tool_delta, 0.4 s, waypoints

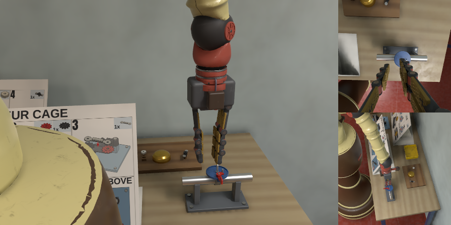R 82 365 602, 0 100 1, 99 0 14, 26. Camera 516, -1 40 92, 100 2 0

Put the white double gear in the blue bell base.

R637424522500500450499
